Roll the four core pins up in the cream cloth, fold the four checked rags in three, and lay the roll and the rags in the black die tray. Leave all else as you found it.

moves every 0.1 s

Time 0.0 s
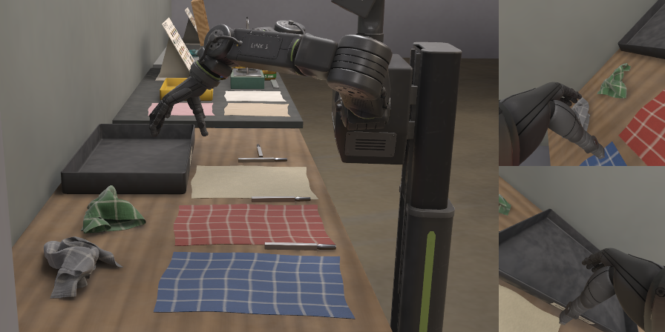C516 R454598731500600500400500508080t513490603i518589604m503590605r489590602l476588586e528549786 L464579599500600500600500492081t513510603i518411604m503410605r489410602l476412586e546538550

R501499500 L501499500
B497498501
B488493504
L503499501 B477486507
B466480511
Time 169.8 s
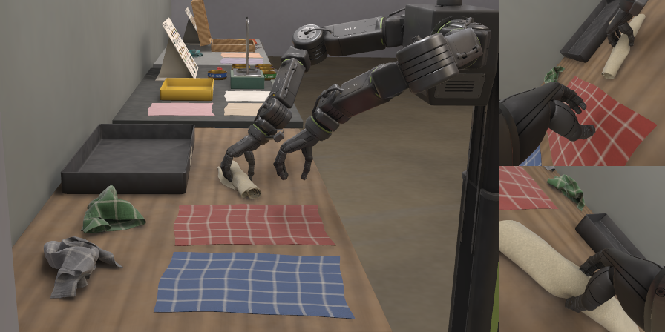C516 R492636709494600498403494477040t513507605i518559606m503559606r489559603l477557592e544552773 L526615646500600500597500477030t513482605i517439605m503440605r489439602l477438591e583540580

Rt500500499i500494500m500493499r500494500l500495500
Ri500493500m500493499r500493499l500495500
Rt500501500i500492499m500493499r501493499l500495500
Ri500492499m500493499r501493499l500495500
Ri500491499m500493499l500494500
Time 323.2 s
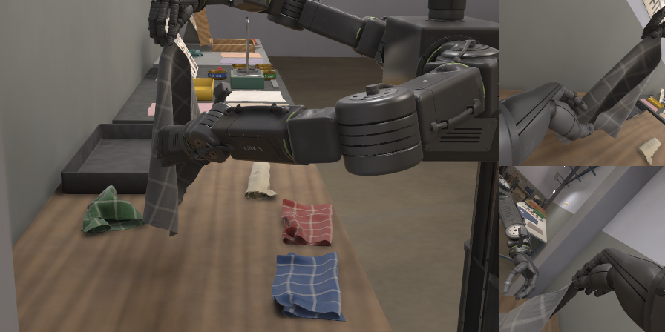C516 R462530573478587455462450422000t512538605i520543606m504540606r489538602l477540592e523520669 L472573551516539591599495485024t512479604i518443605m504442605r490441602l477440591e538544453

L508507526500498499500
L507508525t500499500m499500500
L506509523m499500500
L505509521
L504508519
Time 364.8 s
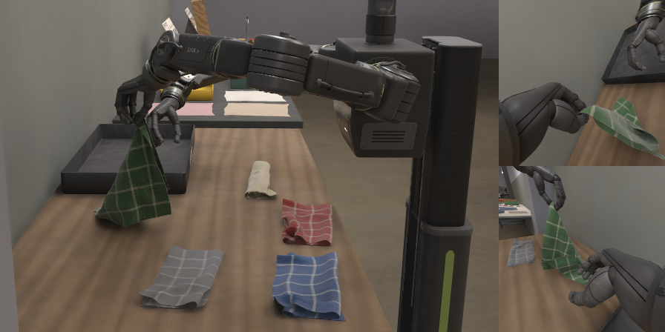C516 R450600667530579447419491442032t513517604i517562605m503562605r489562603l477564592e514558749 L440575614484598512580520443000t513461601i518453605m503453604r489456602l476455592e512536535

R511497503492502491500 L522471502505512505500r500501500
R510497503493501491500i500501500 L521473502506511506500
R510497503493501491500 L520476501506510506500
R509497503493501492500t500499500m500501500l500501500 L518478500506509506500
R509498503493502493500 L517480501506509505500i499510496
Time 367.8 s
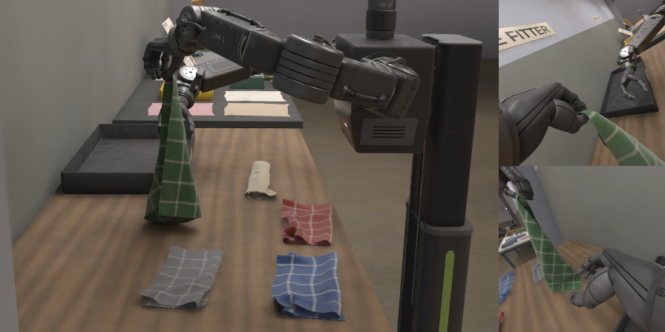C516 R458593669543557430415499447034t513516604i517563605m503563605r489564603l477565592e520558753 L455552615475591534555543428000t513461601i518453605m503453604r489457602l476455592e522535525

R502469500e499473499 L502468500e498473501
R502470500e498472499 L501470499e499472501
R501473500e498474499 L501473499e499474501
R501475500e498476499 L501476499e499476501
R501477500e498478498 L502476500e499477501
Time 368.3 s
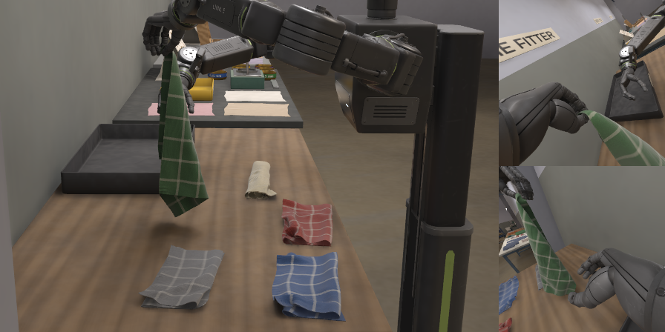C516 R458581669543557430415499447034t513516604i517563605m503563605r489564603l477565592e520547753 L455539615475591534555543428000t513461601i518453605m503453604r489457602l476455592e522523525

R501477499e498478499 L502477500e498477501
R501479499e498478498 L502478500e499477500
R501484500e498481498 L501484500e499481500
Re499489499
hold
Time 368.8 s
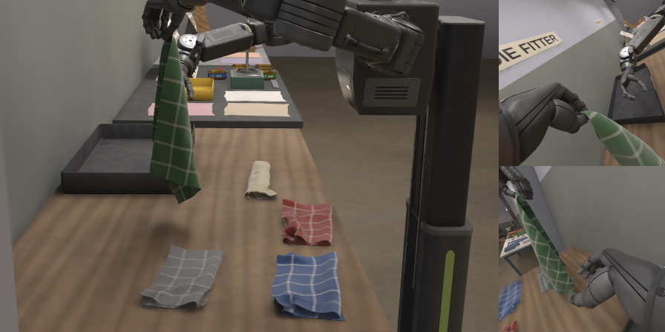C516 R458574669543557430415499447034t513516604i517563605m503563605r489564603l477565592e520538753 L455532615475591534555543428000t513461601i518453605m503453604r489457602l476455592e522515525

hold
hold
L502499500
R502499499
hold
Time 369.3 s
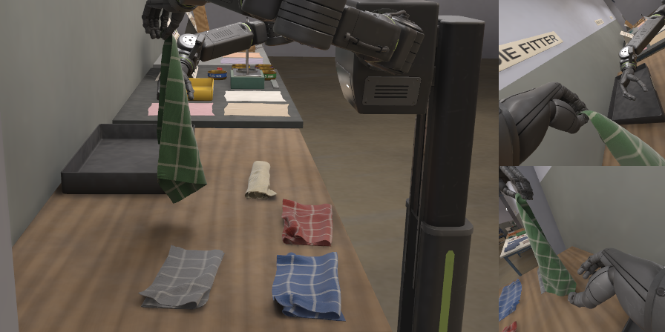C516 R458574669543557430415499447034t513516604i517563605m503563605r489564603l477565592e520538753 L455532615475591534555543428000t513461601i518453605m503453604r489457602l476455592e522515525

hold
hold
R501499500
hold
hold
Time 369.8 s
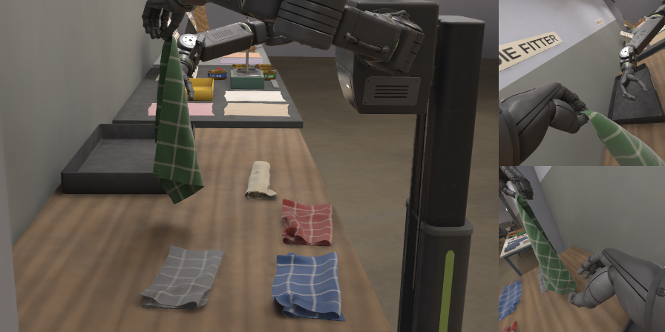C516 R458574669543557430415500447034t513516604i517563605m503563605r489564603l477565592e520538753 L455532615475591534555543428000t513461601i518453605m503453604r489457602l476455592e522515525

hold
hold
hold
hold
hold
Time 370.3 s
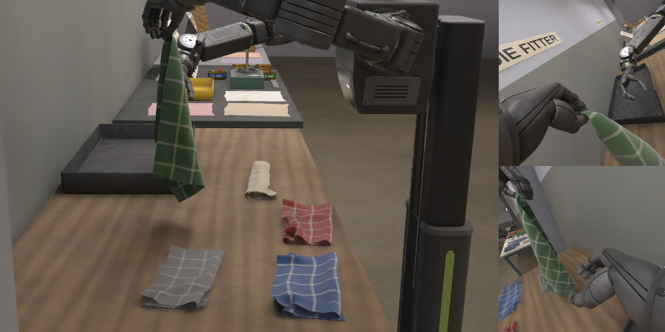C516 R458574669543557430415499447034t513516604i517563605m503563605r489564603l477565592e520538753 L455532615475590534555543428000t513461601i518453605m503453604r489457602l476455592e522515525

hold
hold
hold
hold
hold
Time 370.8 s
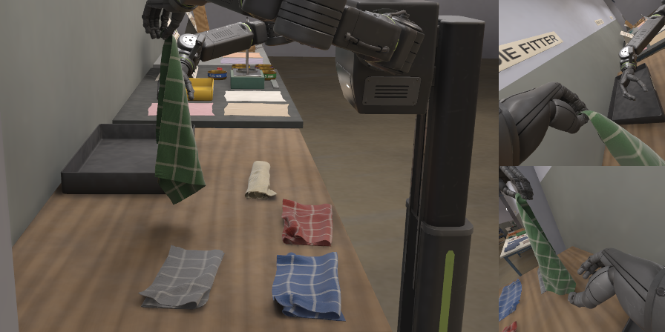C516 R458574669543557430415499447034t513516604i517563605m503563605r489564603l477565592e520538753 L455532615475590534555543428000t513461601i518453605m503453604r489457602l476455592e522515525

hold
hold
hold
hold
hold
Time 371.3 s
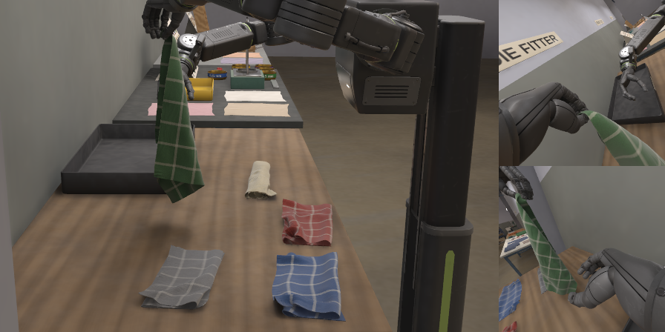C516 R458574669543557430415499447034t513516604i517563605m503563605r489564603l477565592e520538753 L455532615475590534555543428000t513461601i518453605m503453604r489457602l476455592e522515525

hold
hold
hold
hold
hold
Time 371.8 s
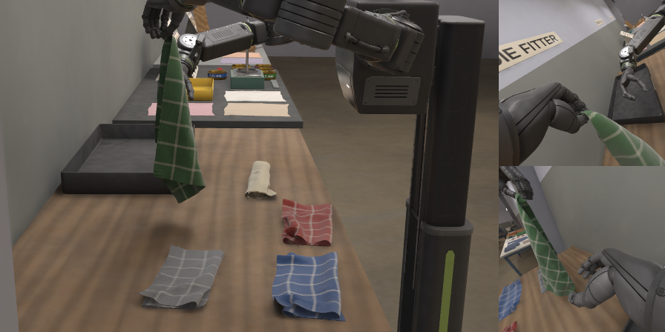C516 R458574669543557430415499447034t513516604i517563605m503563605r489564603l477565592e520538753 L455532615475590534555543428000t513461601i518453605m503453604r489457602l476455592e522515525

hold
hold
hold
hold
hold
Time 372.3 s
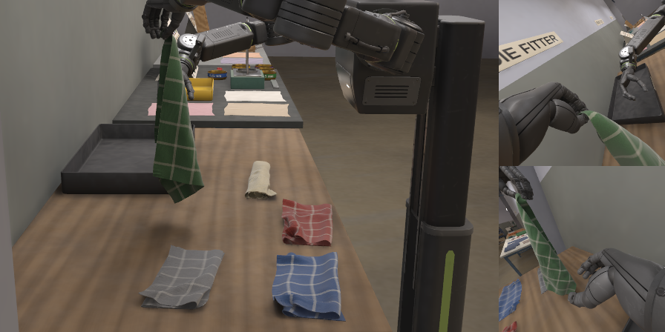C516 R458574669543557430415499447034t513516604i517563605m503563605r489564603l477565592e520538753 L455532615475590534555543428000t513461601i518453605m503453604r489457602l476455592e522515525

hold
hold
hold
hold
hold
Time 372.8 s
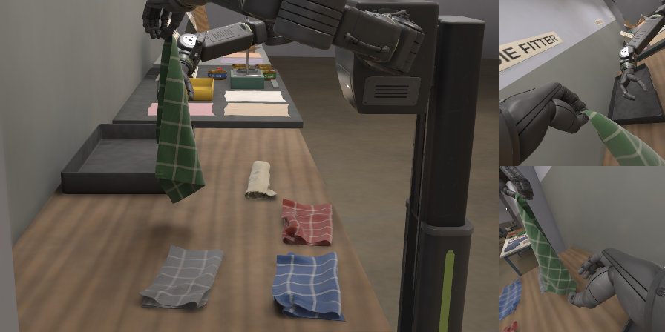C516 R458574669543557430415499447034t513516604i517563605m503563605r489564603l477565592e520538753 L455532615475590534555543428000t513461601i518453605m503453604r489457602l476455592e522515525

hold
hold
hold
hold
hold
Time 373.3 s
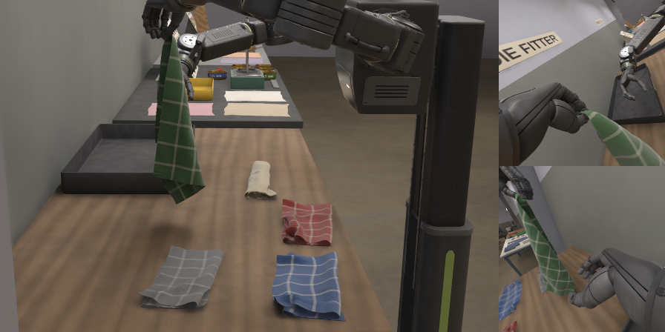C516 R458574669543557430415499447034t513516604i517563605m503563605r489564603l477565592e520538753 L455532615475590534555543428000t513461601i518453605m503453604r489457602l476455592e522515525

hold
hold
hold
hold
hold
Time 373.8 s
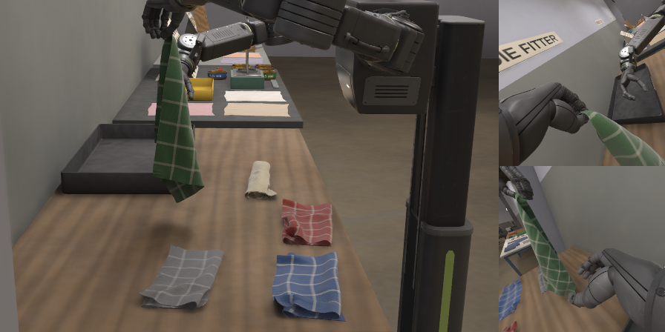C516 R458574669543557430415499447034t513516604i517563605m503563605r489564603l477565592e520538753 L455532615475590534555543428000t513461601i518453605m503453604r489457602l476455592e522515525

hold
hold
hold
hold
hold
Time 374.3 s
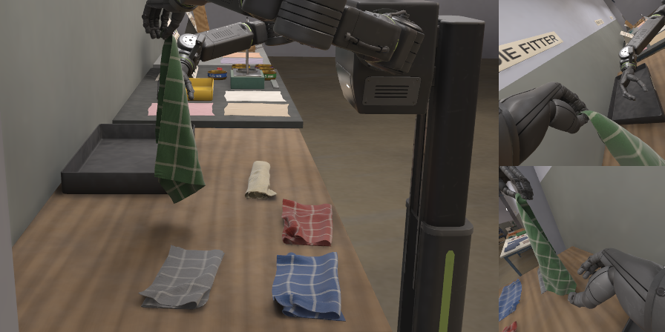C516 R458574669543557430415499447034t513516604i517563605m503563605r489564603l477565592e520538753 L455532615475590534555543428000t513461601i518453605m503453604r489457602l476455592e522515525

hold
hold
hold
R500499498500499499500 L503499500500502500500
R499500496 L504499501500504500500
R498500494500498499500 L505499502501507500500
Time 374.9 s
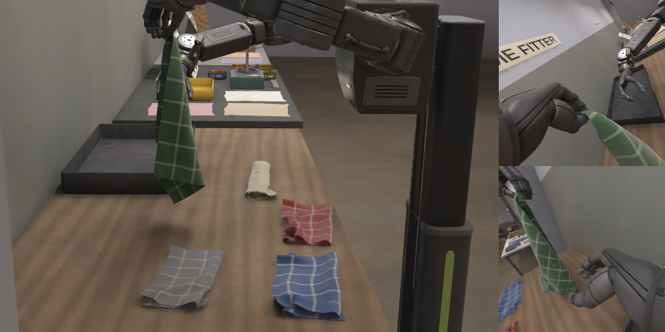C516 R458574668544557431416500446034t513516604i517563605m503563605r489564603l477565592e519538752 L455532616476590535553543426000t513461601i518453605m503453604r489457602l476455592e522515525

R497501492499497500500 L506500503501508501500
R497501492499497500500 L506500503501510501500
R496501491499497499500 L507500504501511500500
R496501491499497499500e488509489 L508499504501512500500
R496501490499497499500e489511489 L508499505501512500500
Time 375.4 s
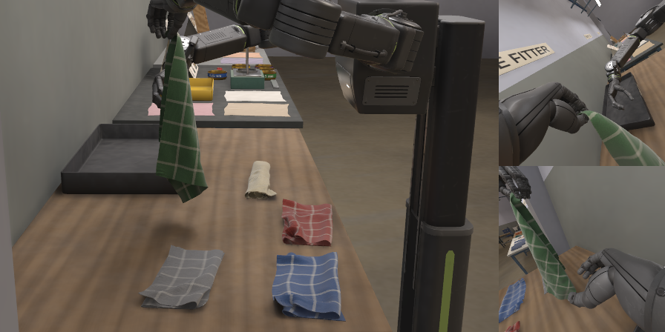C516 R456574664548555432418500442034t513516604i517563605m503563605r489564603l477565592e515540749 L458532617481590540541544420000t513461601i518453605m503453604r489457602l476455592e521518525

R496502489498496499500 L509499505501512500500
R496502489498496499500 L509500505501513500500
R495502488498496499500 L509499505502514501500
R495501488499496499500 L509499506502514501500
R494501488499496499500e486508484 L509499506502514501500
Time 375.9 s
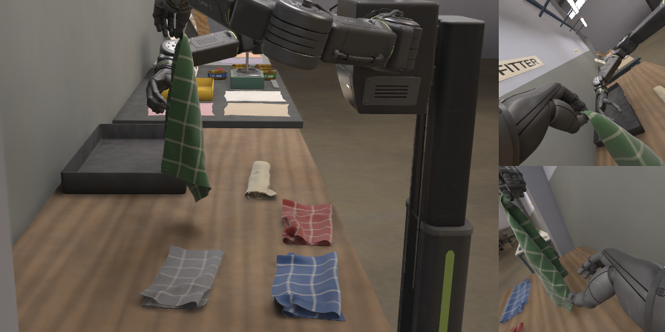C516 R453575660553553434422500438034t513516604i517563605m503563605r489564603l477565592e511543744 L461532620488589544525546415000t513461601i518453605m503453604r489457602l476455592e518522526

R494501488499496499500e488511484 L509500506501514500500
R495502488499496499500 L509499506501514500500
R495502489499496499500 L509499506502514500500
R495502489498496499500 L509499506502514500500
R495502488498496499500 L509499506502514500500
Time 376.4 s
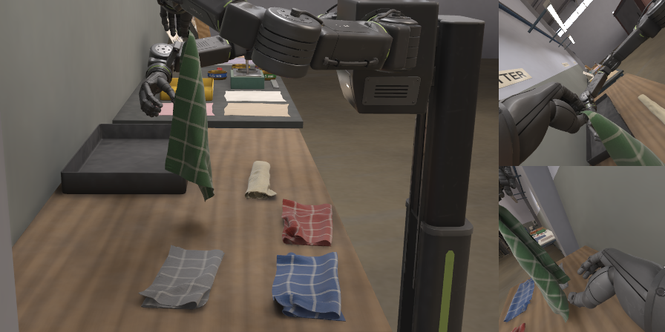C516 R451576656558551436426500433034t513516604i517563605m503563605r489564603l477565592e506547738 L464532622497588547508547412000t513461601i518453605m503454604r489457602l476455592e514526529

R495501489498496498500e488510481 L508500505501513500500
R495501489499496499500e490510482 L508500505501513501500
R496501490499497499500 L508500505501512501500e490503510
R496501490499497499500 L508499505501512500500e492501509
R497501491499497499500 L508499505501511500500
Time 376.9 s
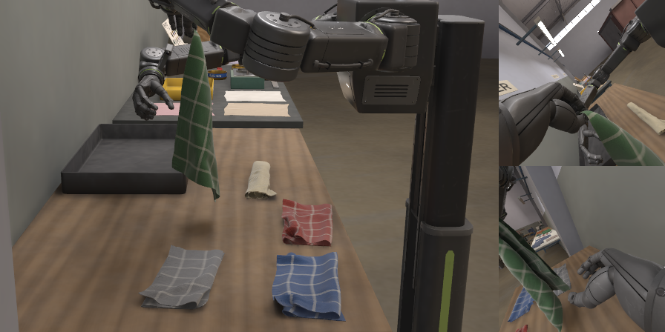C516 R448577651562548438429501429034t513516604i517563605m503563605r489564603l477565592e502550732 L467532624505587549492549413000t513461601i518453605m503453604r489457602l476455592e510528533

R497501492499497499500 L507499504501510500500
R497500493 L506499504501508500500
R498500494499498500500 L505499503501507500500
R499500496 L504499502
hold
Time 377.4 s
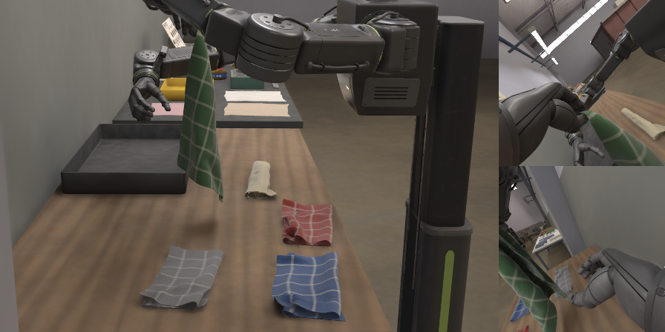C516 R447577648565547440432500427034t513516604i517563605m503563605r489564603l477565592e499551727 L469531626511586549482550416000t513461601i518453605m503453604r489457602l476455592e508529536

hold
hold
hold
hold
hold
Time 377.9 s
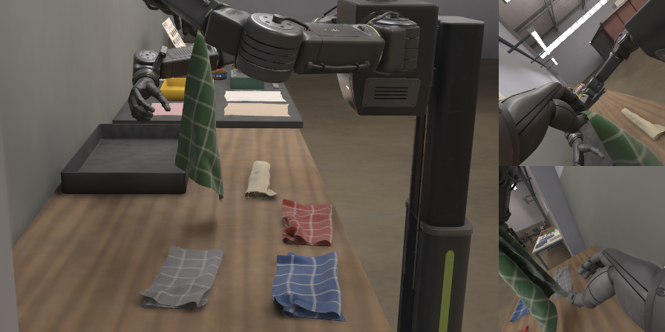C516 R446577648565547440432500427034t513516604i517563605m503563605r489564603l477565592e499551727 L470531626511586549481550416000t513461601i518453605m503453604r489457602l476455592e508529536

hold
hold
hold
hold
hold
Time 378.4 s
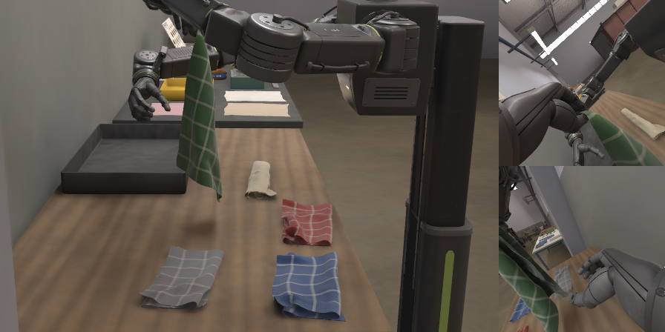C516 R446577648565547440432500427034t513516604i517563605m503563605r489564603l477565592e499551727 L470531626511586549481550416000t513461601i518453605m503453604r489457602l476455592e508529536

hold
hold
hold
hold
hold
hold
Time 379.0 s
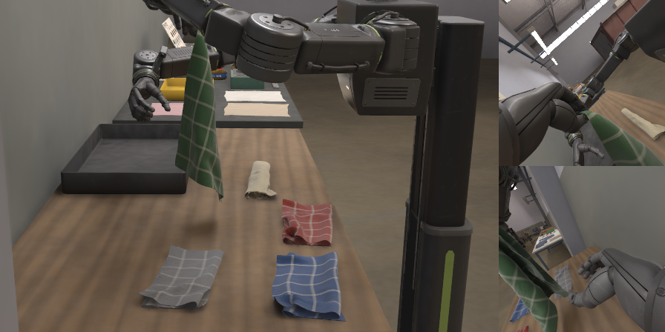C516 R446577648565547440432500427034t513516604i517563605m503563605r489564603l477565592e499551727 L470531626511586549481550416000t513461601i518453604m503453604r489457602l476455592e508529536

hold
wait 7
R505502499500501499500m500499500r500499500
R508505497499502499500t500502500i500498500m500498500r500498500l500498500
R511508496498503498500t500506499m500499500
R512509495498504498500t500502500m500498500r500497500l500499500
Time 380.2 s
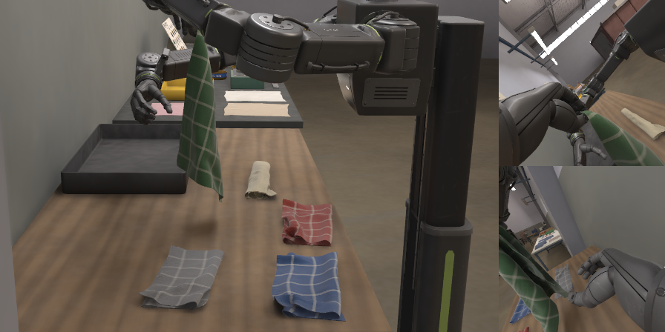C516 R448579647564546438431500428031t513518604i517561605m503562605r489562603l477564592e500553728 L470531626511586549481550416000t513461601i518453605m503453604r489457602l476455592e508529536

R514510494498505498500t500503500i500499500l500498500
R515511493497506498500t501508498i500496499m500497499r500497500l500497500
R516511491497506498500t500499500i501500500m501500500
R517512490497506497500t500505499i500497500m500498500r500497500l500496500
R517512489497506497500t499498502i500500501l500499500
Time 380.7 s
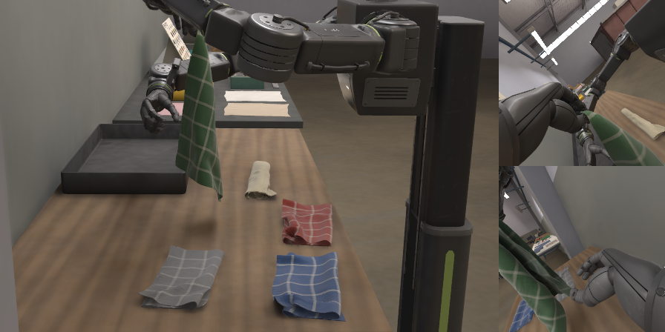C516 R454583644560541432425500434025t513522604i518559605m504560605r489558603l477560592e505557733 L470531626511586549481550416000t513461601i518453604m503453604r489457602l476455592e508529536

R518512488496507497500t500500501m499500500r500497500l500497500
R517511488496507497500t500506499i500496499m500498500
R517510488497507497500t500502500i500496500m500496500l500497500
R517510487498505498500t500504499i500497499m500499500
R516509487t500498500i500500501m500499500
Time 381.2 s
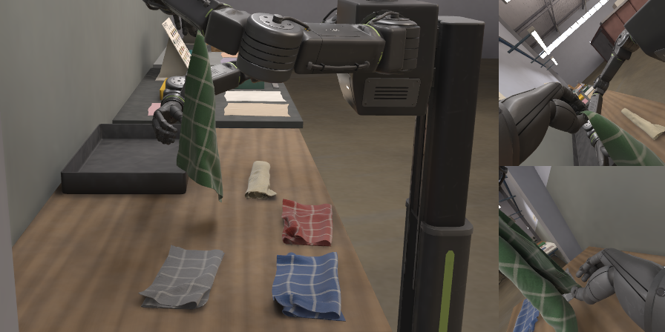C516 R460588638555535424419500441018t513525604i518555605m503556605r489555603l477557592e509561735 L470531626511586549481550416000t513461601i518453605m503453604r489457602l476455592e508529536

R515508486499502499500t500502500i500499500m500499500
R514507486t501510497i500495499m500497499
R513506486t500500501i500498499m501500500
R512505487t500496501i500501500m500499500
R511504488
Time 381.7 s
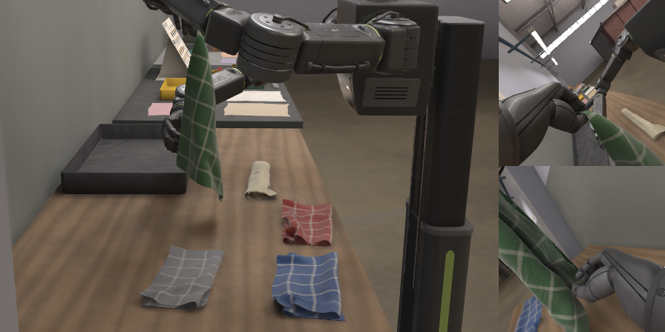C516 R466591633554534423418501443014t513528604i518553604m504555605r489555603l477556592e510564735 L470531626511586549481550416000t513461601i518453605m503453604r489457602l476455592e508529536

R509503490
R505502492
R499501493
R496499494
R494497495
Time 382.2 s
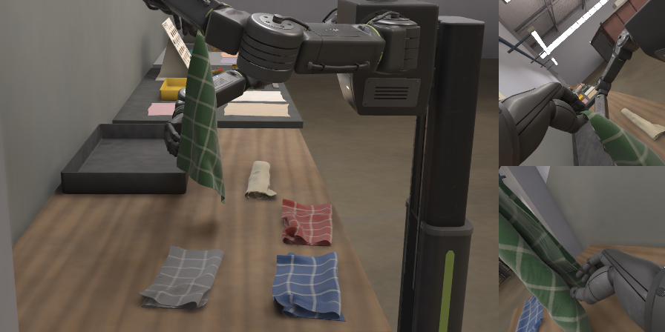C516 R467592629554534423418501443018t513524604i518555605m503555605r489555603l477556592e509565733 L470531626511587549481550416000t513461601i518453604m503453604r489457602l476455592e508529536

R495493496
R497490497
R499487499
R501486500
R501485500
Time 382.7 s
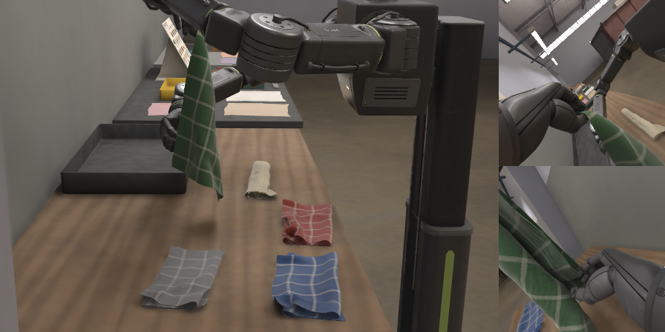C516 R465589628554534423418501443018t513524604i518555605m503555605r489555603l477556592e507563732 L470531626511586549481550416000t513461601i518453605m503453604r489457602l476455592e508529536

R501485500
R501489500
hold
hold
hold
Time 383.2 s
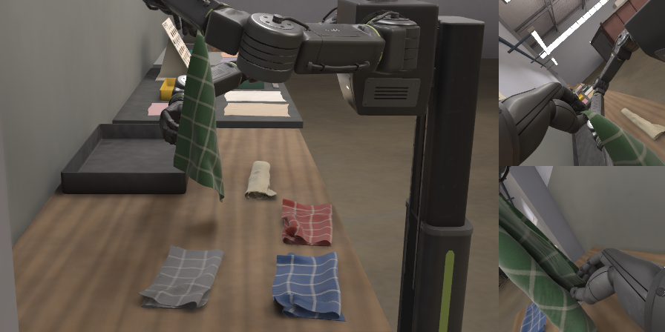C516 R465585628554534423418501443018t513524604i518555605m503555605r489555603l477556592e507561733 L470531626511586549481550416000t513461601i518453604m503453604r489457602l476455592e508529536

hold
hold
hold
hold
hold
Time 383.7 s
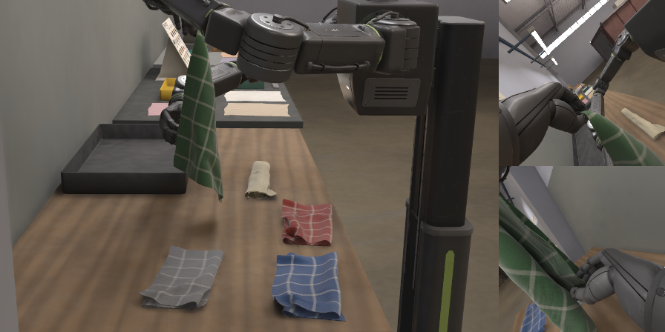C516 R465585628554534423418501443018t513524604i518555605m503555605r489555603l477556592e507561733 L470531626511586549481550416000t513461601i518453604m503453604r489457602l476455592e508529536

hold
hold
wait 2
R502500498500499501500
R502501496t500502500i500498500m500498500r500498500l500498500
R502501495t500505499i500499500m500499500r500495500l500495500
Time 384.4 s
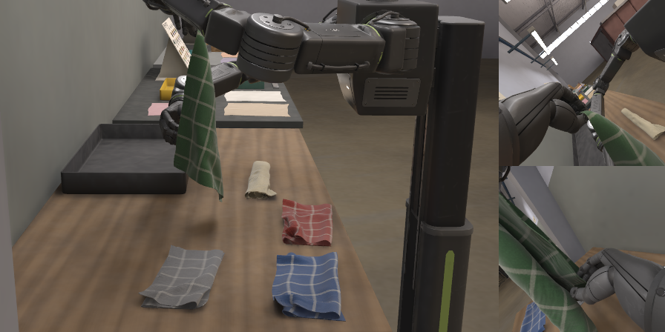C516 R465585627554535424418500442017t513524604i518554605m503554605r489555603l477556592e506561732 L470531626511586549481550416000t513461601i518453605m503453604r489457602l476455592e508529536

R502501495t501513496i500495498m500498499
R502500496t502520493i500491497m500496498r500496500l500496500
R502500498t502517493i500491497
Rt499492503i500505502m500502501r500501500l500502500
Rt499498501i499500501m500500501r500499500l500499500
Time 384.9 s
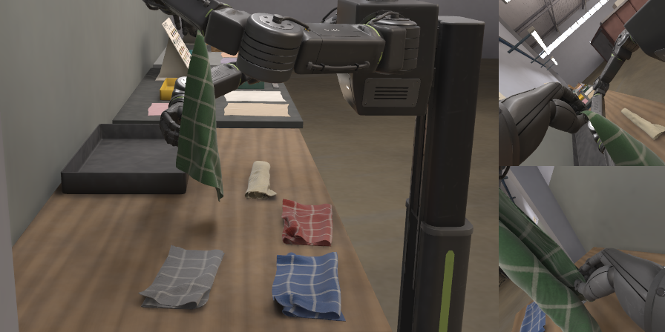C516 R465585626554535424419500442001t514537601i518550604m503551603r489550603l477551592e506561731 L470531626511586549481550416000t513461601i518453604m503453604r489457602l476455592e508529536

Rt500505498i499496499m500498500r500498500
Rt499493502i500501501m500500501r500503500l500503500
hold
Rt499489503m500502501
Rt500495501
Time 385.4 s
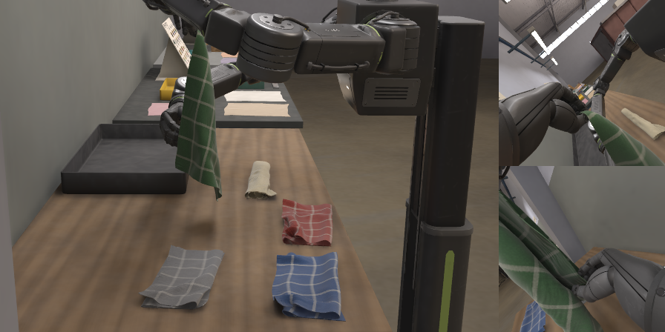C516 R465586626554535424419500442012t512528604i518552606m503552605r489553603l477555592e506561731 L470531626511586549481550416000t513461601i518453604m503453604r489457602l476455592e508529536

hold
hold
hold
hold
hold
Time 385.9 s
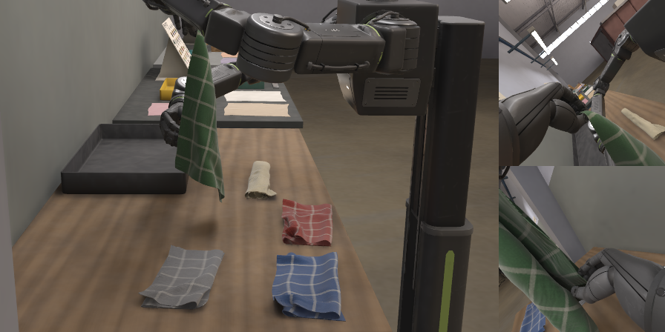C516 R465586626554535424419500442014t512526604i518552606m503552605r489553603l477555592e506561731 L470531626511586549481550416000t513461601i518453604m503453604r489457602l476455592e508529536

hold
hold
hold
hold
hold
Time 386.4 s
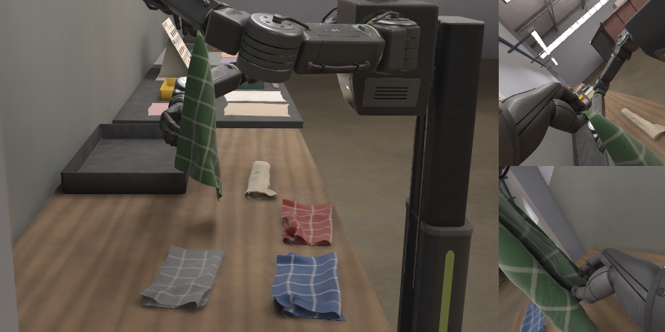C516 R465586626554535424419500442014t512526604i518552606m503552605r489553603l477555592e506561731 L470531626511586549481550416000t513461601i518453604m503453604r489457602l476455592e508529536

hold
hold
R501498500t500502500i500498500m500498500r500495500l500495500
R501497500499501500500t501509498i500495499r500493500l500493500
Rt502516495i500491497m500496499
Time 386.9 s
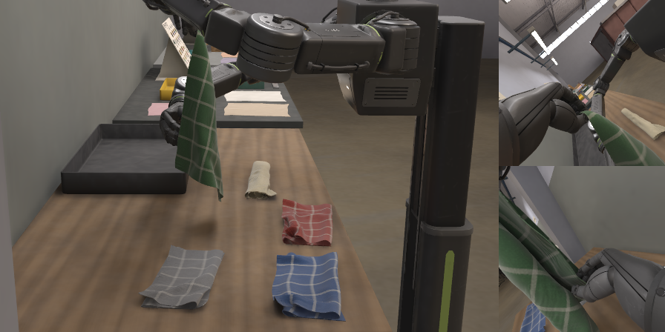C516 R465585626554534423418500442007t513531604i518549605m503551605r489548603l477550592e506561731 L470531626511586549481550416000t513461601i518453604m503453604r489457602l476455592e508529536

Rt502520492i499488496m500495498r500496499l500496500
R502499500500500500500t499496502i500500501m500498501r500497499l500497500
Rt499492502i500503501m500497501r500494500l500494500
Rm500497501l500494500
Rm500495500r501495500l500494499
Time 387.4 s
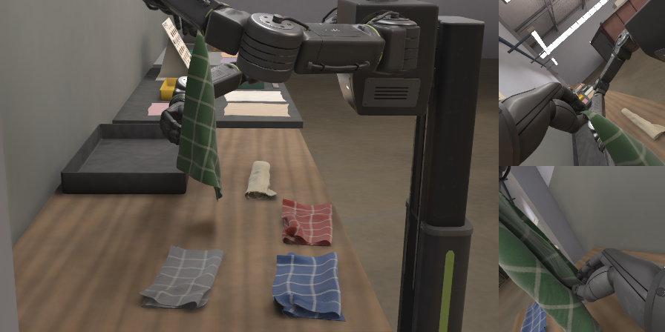C516 R465585626554534423418500443005t513530604i518549605m503546605r489542603l477543592e506561732 L470531626511586549481550416000t513461601i518453604m503453604r489457602l476455592e508529536

Rm500495500r501496500
Rm500495500
Rr500499500
Rt501509498i500495499m500498499r500501499l500502500
Rt502517494i500491497m501497497
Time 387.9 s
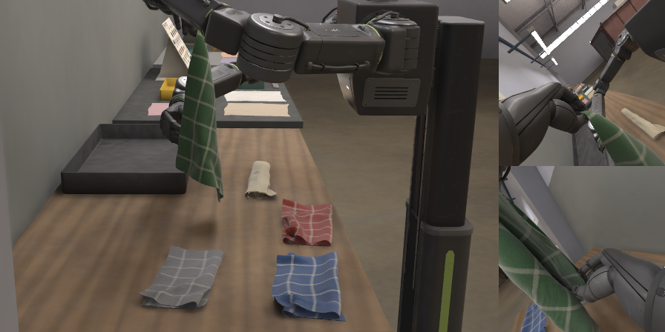C516 R465585626554534423418500443000t513531603i518548605m503540605r490539602l477541591e506561732 L470531626511586549481550416000t513461601i518453604m503453604r489457602l476455592e508529536

Rt502521492i499489496m501496497
Rl500500501
hold
Ri500491497r500499501l500499500
Rm500494497
